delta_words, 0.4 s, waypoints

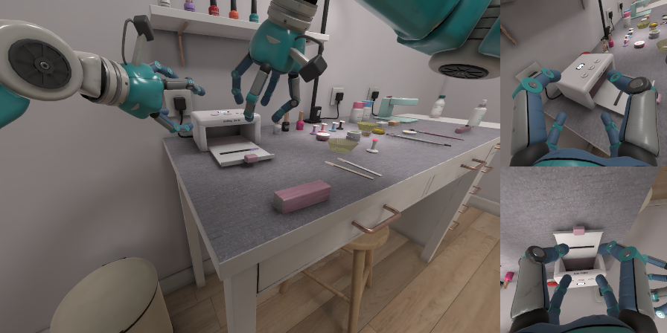R 15 38 353, -27 88 38, -88 -39 28, 60, tips 0 -37 123, 36 0 123, 0 37 123, -37 0 123. L -143 33 401, 38 25 89, 88 -39 -27, 87, tips 0 51 123, 50 0 123, 0 -50 123, -50 0 123. Camera 919, 0 41 91, 100 0 0

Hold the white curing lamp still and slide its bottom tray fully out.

done
